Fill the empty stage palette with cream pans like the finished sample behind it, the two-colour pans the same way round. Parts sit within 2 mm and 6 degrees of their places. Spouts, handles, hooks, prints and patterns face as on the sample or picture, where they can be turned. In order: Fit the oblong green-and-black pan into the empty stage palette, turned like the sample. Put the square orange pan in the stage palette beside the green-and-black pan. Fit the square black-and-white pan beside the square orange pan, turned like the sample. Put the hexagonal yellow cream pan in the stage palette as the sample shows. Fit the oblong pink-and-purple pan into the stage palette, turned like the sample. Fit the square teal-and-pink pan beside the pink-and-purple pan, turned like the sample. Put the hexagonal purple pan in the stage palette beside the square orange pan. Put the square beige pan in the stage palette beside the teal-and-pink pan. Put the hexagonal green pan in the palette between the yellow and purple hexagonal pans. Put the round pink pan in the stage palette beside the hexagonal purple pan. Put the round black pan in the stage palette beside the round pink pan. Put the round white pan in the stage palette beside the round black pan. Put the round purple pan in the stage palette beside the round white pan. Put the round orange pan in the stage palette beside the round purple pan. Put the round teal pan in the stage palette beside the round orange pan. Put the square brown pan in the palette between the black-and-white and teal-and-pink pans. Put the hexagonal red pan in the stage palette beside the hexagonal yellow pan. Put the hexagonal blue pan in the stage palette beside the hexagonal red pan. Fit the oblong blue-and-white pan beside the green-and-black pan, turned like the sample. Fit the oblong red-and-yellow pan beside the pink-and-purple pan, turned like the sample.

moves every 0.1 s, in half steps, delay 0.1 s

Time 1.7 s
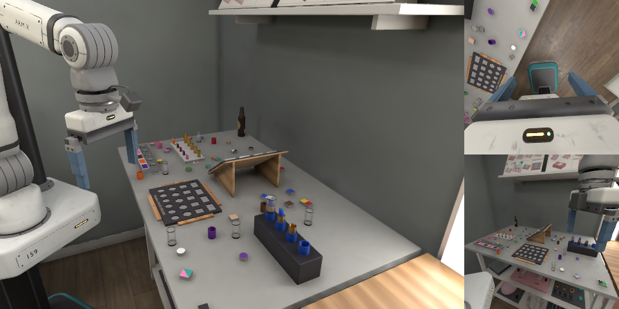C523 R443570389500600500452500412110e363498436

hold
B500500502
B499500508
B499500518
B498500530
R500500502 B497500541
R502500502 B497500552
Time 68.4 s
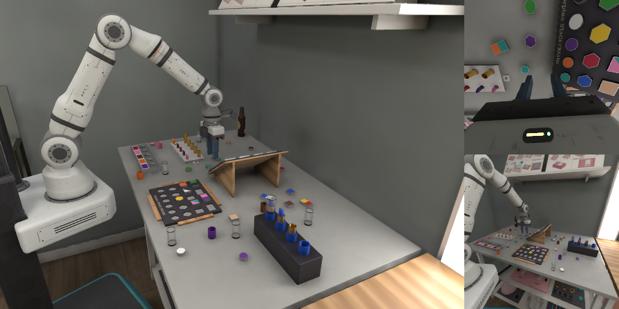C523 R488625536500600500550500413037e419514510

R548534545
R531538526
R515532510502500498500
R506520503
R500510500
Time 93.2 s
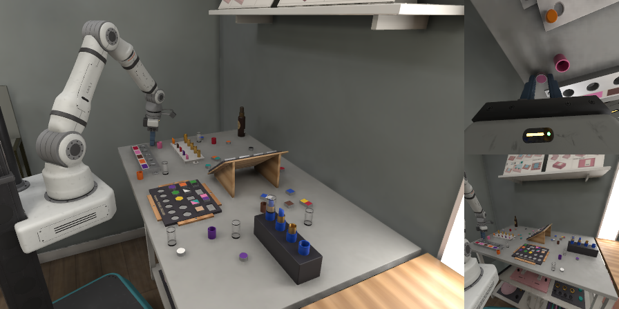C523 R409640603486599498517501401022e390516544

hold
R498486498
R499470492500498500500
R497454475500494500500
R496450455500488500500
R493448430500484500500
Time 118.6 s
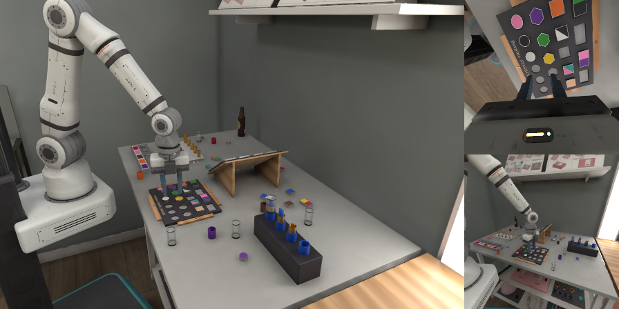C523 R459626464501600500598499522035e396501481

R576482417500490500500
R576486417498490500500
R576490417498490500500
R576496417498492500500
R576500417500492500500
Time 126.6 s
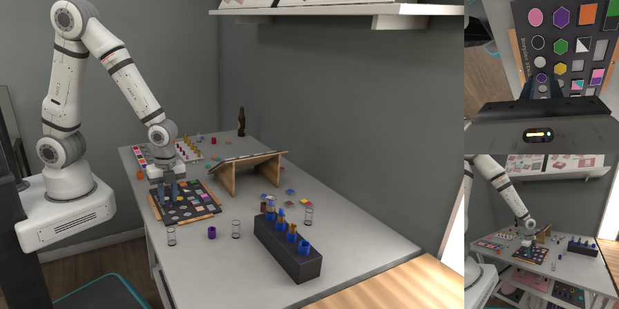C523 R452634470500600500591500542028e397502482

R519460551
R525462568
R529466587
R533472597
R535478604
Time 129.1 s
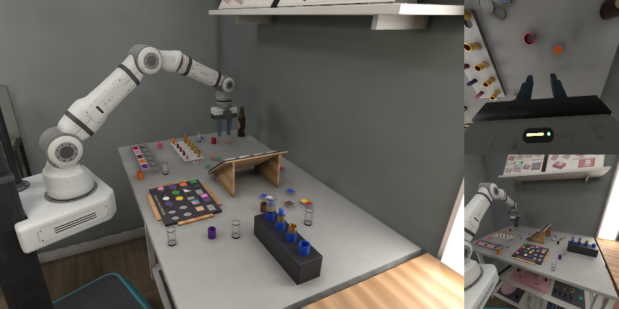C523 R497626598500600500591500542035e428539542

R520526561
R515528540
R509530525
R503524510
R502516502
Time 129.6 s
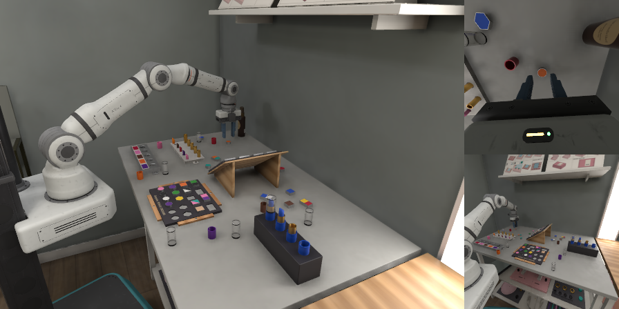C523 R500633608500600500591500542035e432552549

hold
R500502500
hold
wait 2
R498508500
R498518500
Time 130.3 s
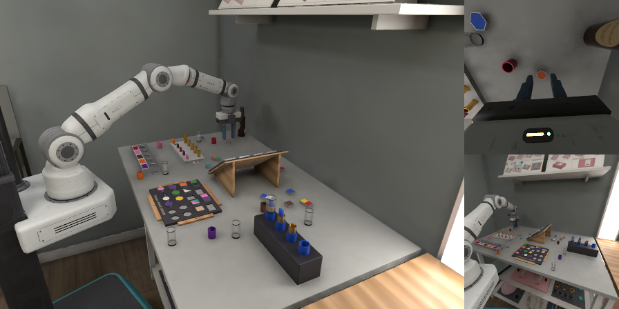C523 R500635608500600500591500542035e432552549

R498524500
R500522500500500498483
R500514500
R500506500
hold
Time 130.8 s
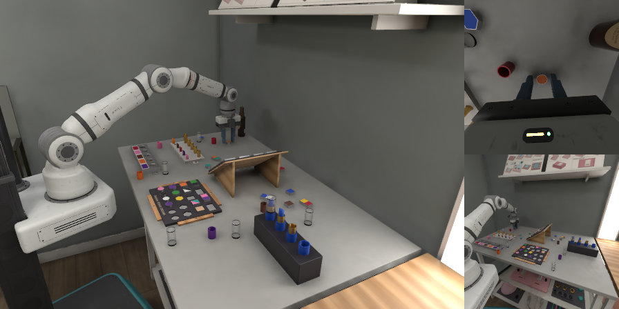C523 R500639608501600500591499542026e433553550

hold
hold
R498488498
R497474492
R493460477
R487452458
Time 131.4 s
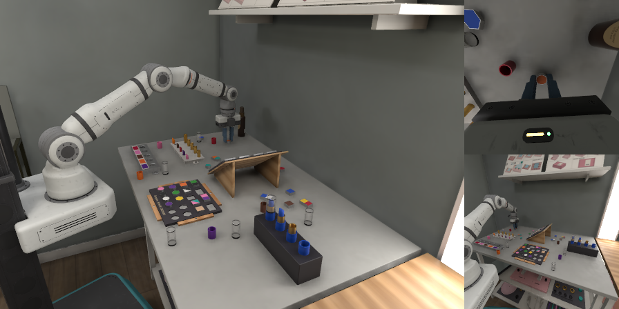C523 R499636607501600500591499542021e431549548

R481448435
R475448416
R473454403
R469460397
R468468393
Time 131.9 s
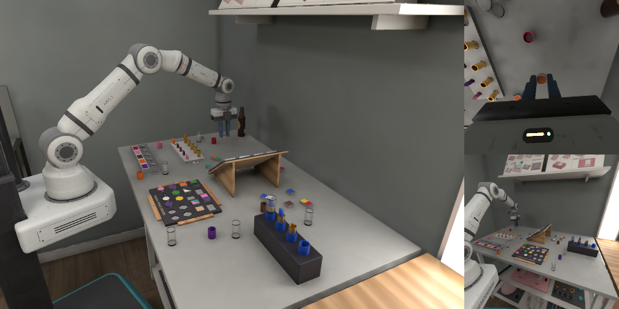C523 R494624587501600501591499542021e423528533

R468472393
R468478393
R468482395
R468486395
R470490393
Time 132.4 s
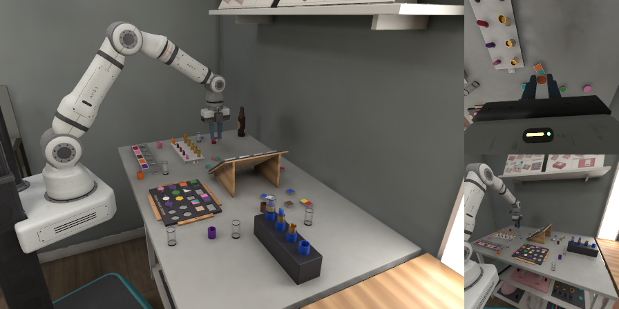C523 R485618559501600501591499542021e413513517

R470492393
R470494393
R468496395
R468500395
R468502393
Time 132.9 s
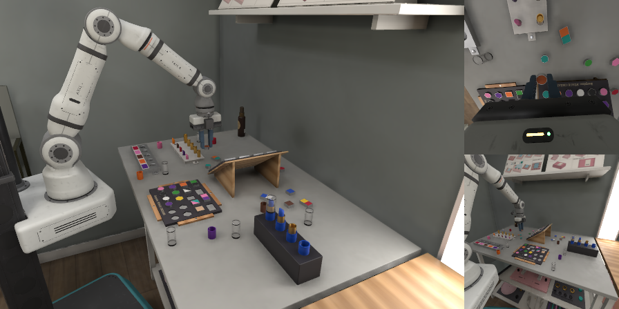C523 R477616531501600501591499542021e403505503

R470502393
R470504393
R470508395
R468512395
R468514393
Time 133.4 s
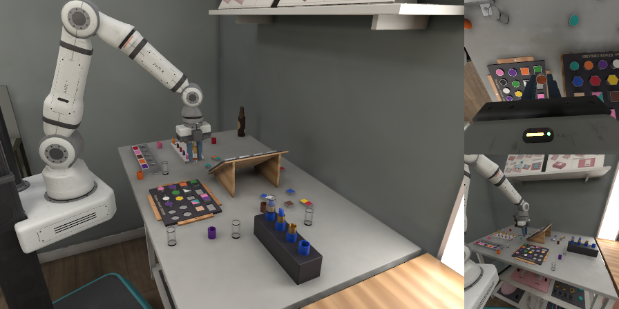C523 R468618503501600501591499542021e395501492

R470516393
R470520393
R470526395
R471530397
R474538408
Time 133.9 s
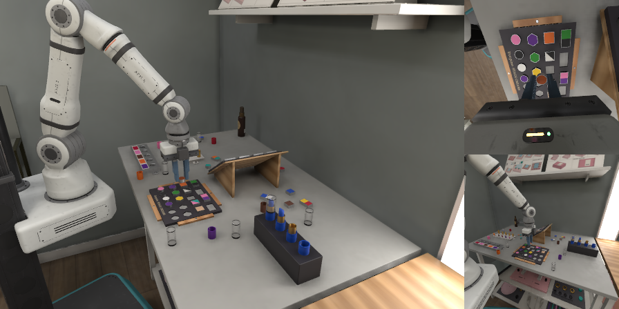C523 R460624475501600501591499542021e393501484

R480542425
R487544448
R492540469
R496530485
R499518496
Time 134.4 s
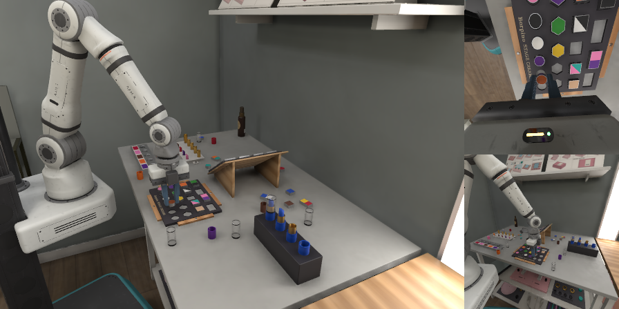C523 R456634460501600500591499542021e400503478

R500510500
hold
hold
hold
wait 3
R502504500
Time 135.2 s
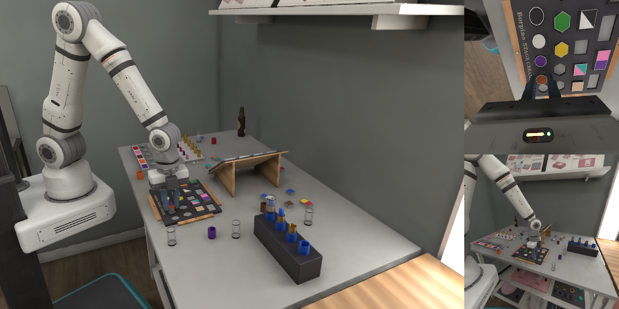C523 R456636460501600500591499542021e401504478

R502508500
R502510502
R500510502
R500508500
R500506498
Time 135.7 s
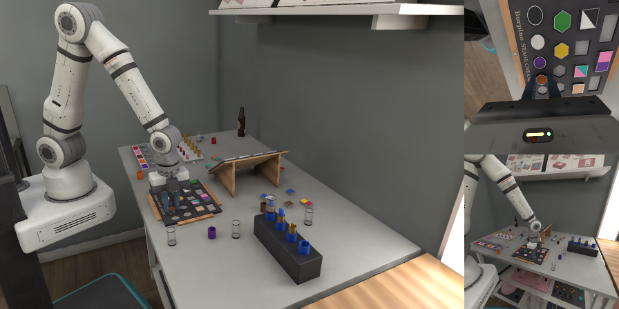C523 R456638460501600500591499542021e403505477

R500504500
hold
hold
R500502500500500500510
R500500500500500500506
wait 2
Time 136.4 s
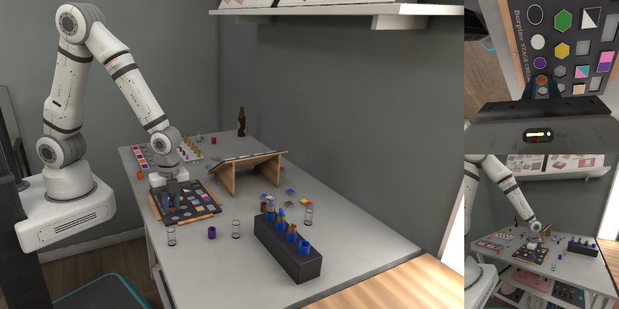C523 R456639460501600500591499542027e404505477

hold
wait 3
R500486502
R501470506500500500508
R507460523
R513460542500496500500
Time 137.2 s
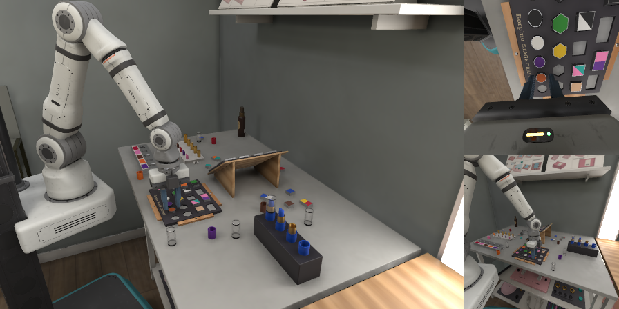C523 R456634462501600500591499542035e400503479

R519462565500494502500
R523462584500492500500
R527468598502490500500
R528476605502490500500
R532484607500490500500
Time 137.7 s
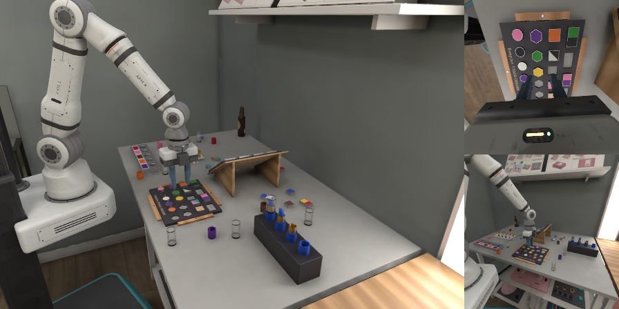C523 R463625484501600500587500549035e396501488

R532490607500490500500
R530494607502490500500
R530500607502490500500
R532504609502490500500
R532508609502490500500
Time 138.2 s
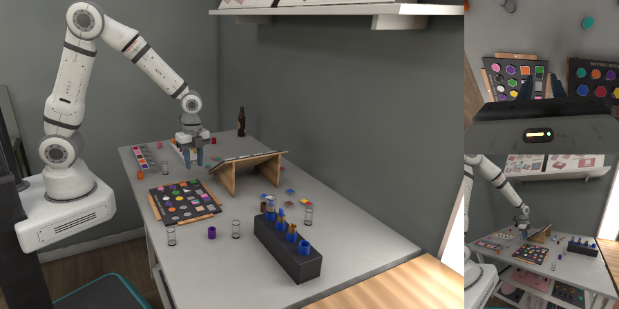C523 R471623513500600499582500557035e402504498

R530514607502490500500
R529518603502490500500
R526522592500492500500
R522526576500494498500
R515530551502496498500
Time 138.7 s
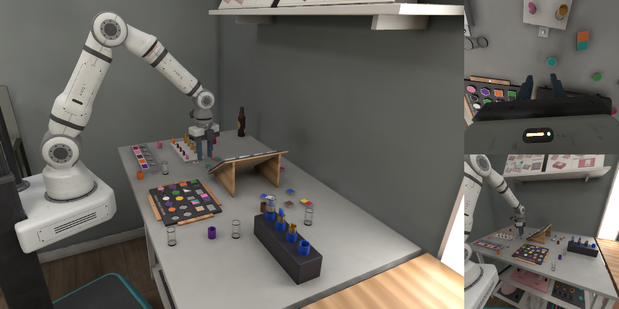C523 R478628538500600499578500563035e412510510

R510532530502496500500
R504528513
R501520506
hold
R500502500
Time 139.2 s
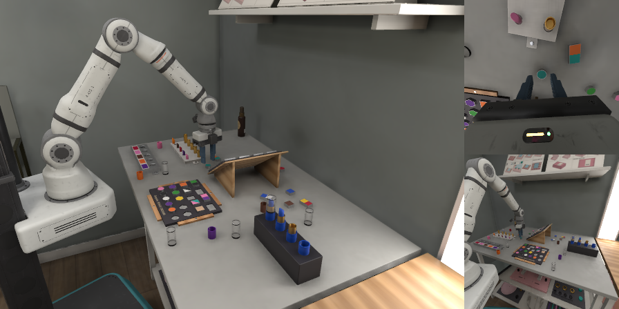C523 R479634542500600500577500564035e416514513

R500500500
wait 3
R500510500
R500518500
R500524500
R498522500500500500483
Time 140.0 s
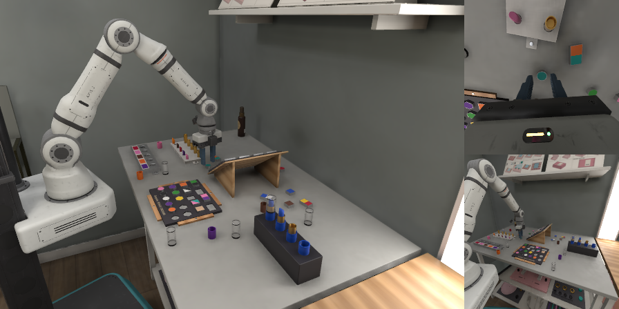C523 R479637542500600500577500564035e418515514

R498516500
hold
hold
R500500498
hold
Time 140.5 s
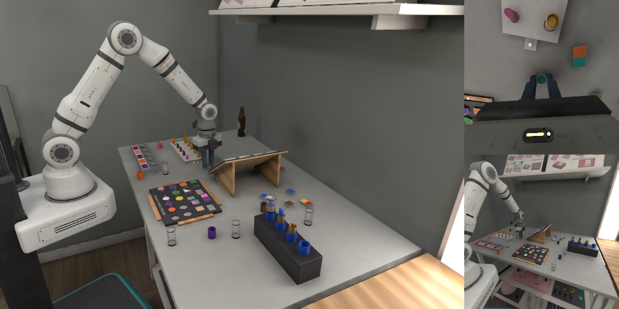C523 R479640542500600500577500564021e419516514

R500500500500500500496
hold
hold
R498488498
R499476494
R497464479
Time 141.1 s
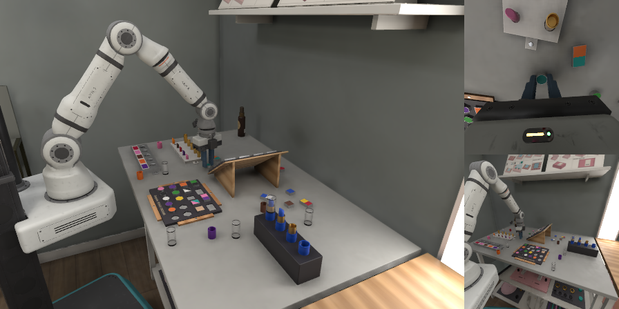C523 R479637541500600500577500564021e417515514

R493458465
R487454444
R484454427
R480462409
R478468396
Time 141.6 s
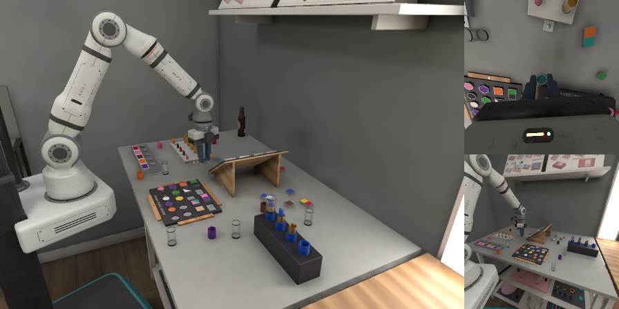C523 R476626525501600500577499564021e408507504

R476476390
R476480390
R476488390
R477492388
R477498388
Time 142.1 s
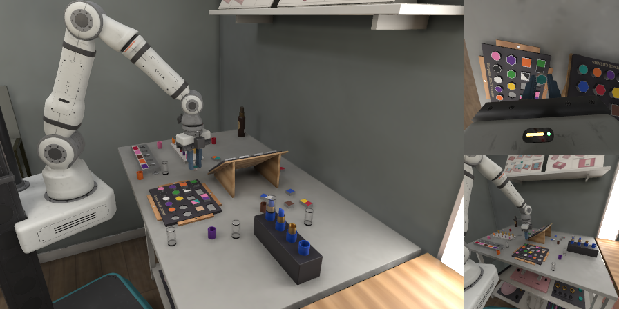C523 R469622496501600501577499564021e399502492

R477502388
R476508390
R476514390
R478518392
R481524401
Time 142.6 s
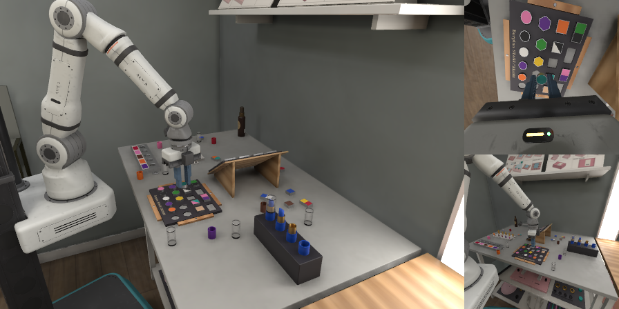C523 R463624468501600500577499564021e397502482

R483532417
R487540434
R492540455
R496536473
R498526488
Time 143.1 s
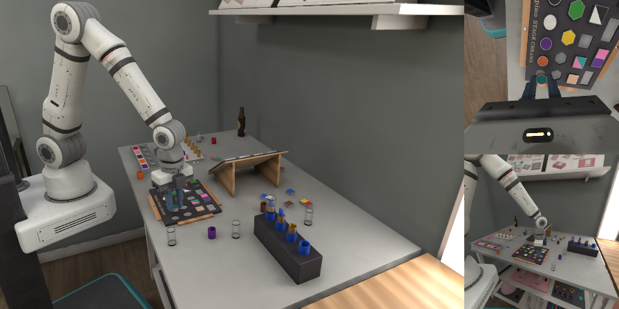C523 R460634452500600500577500564021e403505475

R499518496
hold
hold
R500500500
hold
hold
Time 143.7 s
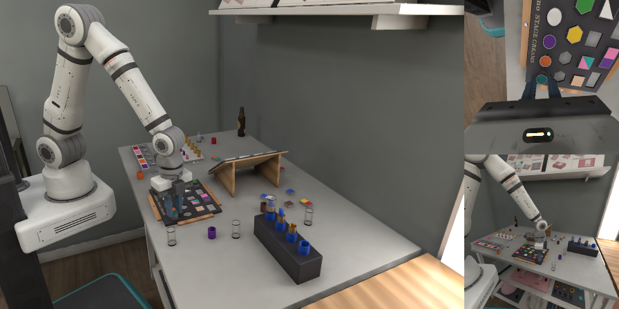C523 R459636452500600500577500564021e404506474

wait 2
R502504500
R502508500
R502510500
R500508500
R500508500
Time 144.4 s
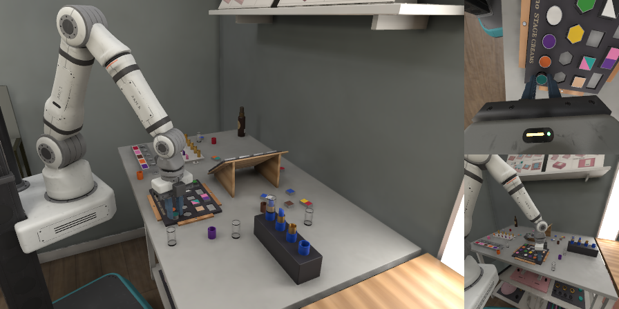C523 R460638452500600500577500564021e406506473

R500508500
hold
hold
hold
R500502500500500500510
R500500500500500500506
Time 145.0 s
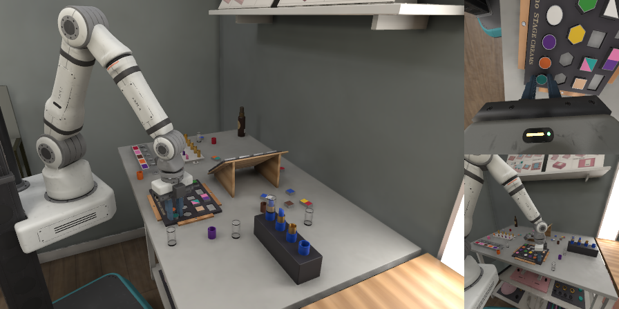C523 R460639452500600500577500564021e407507473

hold
hold
hold
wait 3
R502486500
R506472501500502500510
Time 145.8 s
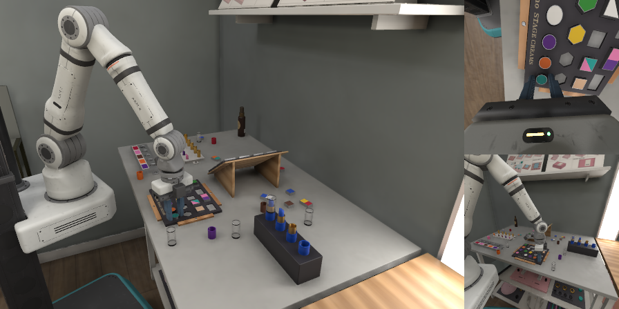C523 R460638452500600500577500564027e406506473

R520462503
R535460507500502500500
R555460511500504500500
R573460516500504500500
R590466518500506500500
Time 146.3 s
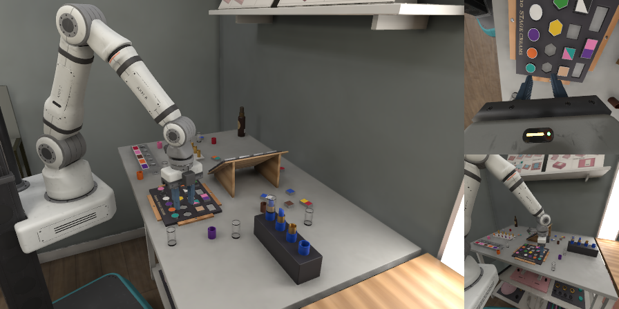C523 R471627454500600500578500562037e406506476

R602470522500506500500
R608476523500506500500
R610480523500508498500
R610486523500508498500
R610490523500506500500
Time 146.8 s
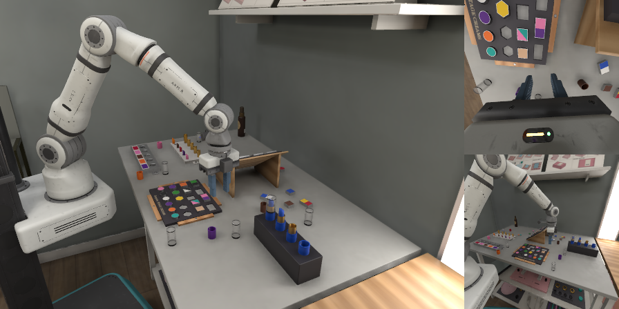C523 R499621460500600499582500557037e421514477

R612496523500506500500
R612500521500508498500
R610504521500508498500
R608508523500506498500
R606516522500506498500
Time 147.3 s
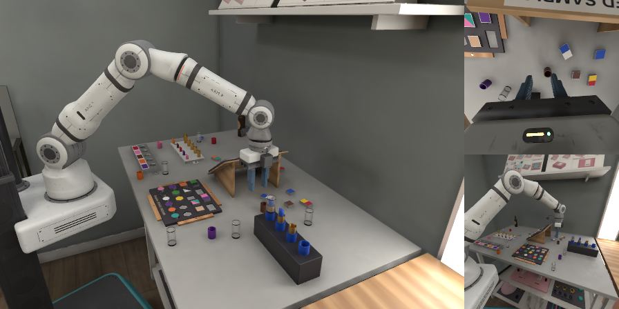C523 R528621466500600499586500552037e441532479

R598522519500506498500
R582532517500506498500
R565538513
R543540508500502500500
R527536506500502500500
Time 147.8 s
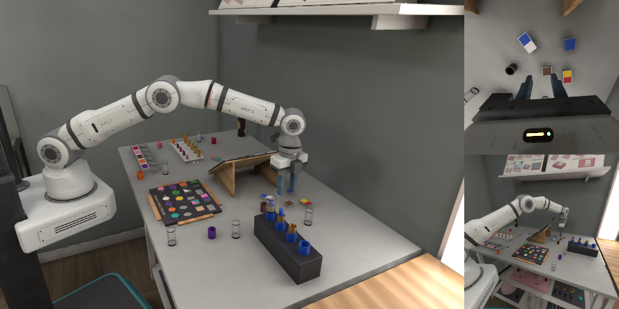C523 R548630469500600500588500548037e456556480

R514528504
R504518501
hold
hold
R500500500
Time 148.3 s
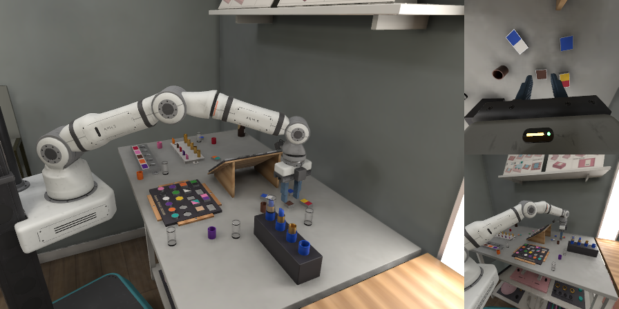C523 R549634470500600500588500548037e458560480

hold
hold
hold
R498508500
R496518501
R496524501
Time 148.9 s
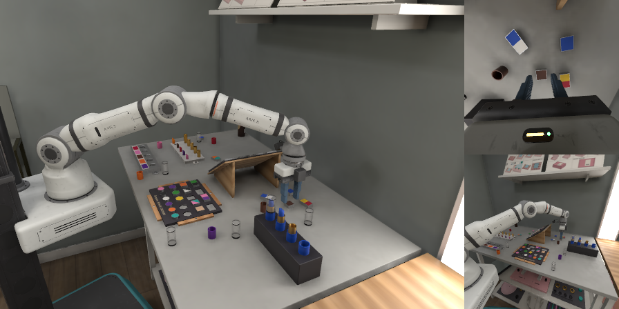C523 R549636470500600500588500548037e458560480

R500522502500500498483
R500516500
R500506500500500500500
hold
hold
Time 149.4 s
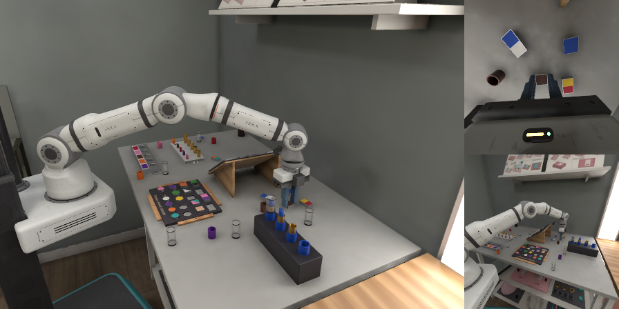C523 R549640470501600500588500548024e458560480

R500500500
R500500500500500500496
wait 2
R500484500
R498466500
R491448495
R481442491
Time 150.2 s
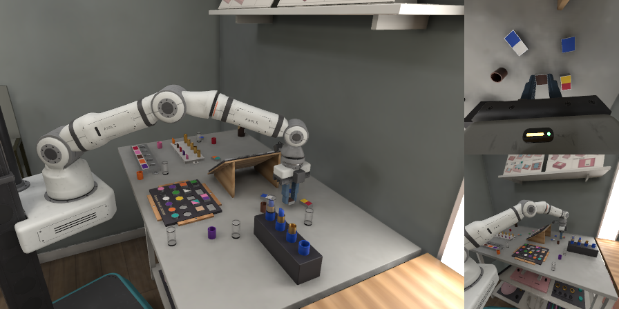C523 R548634470501600500588500548023e457557480

R464440485
R444442478
R423448473500502500500
R407460473
R396474478500502502500
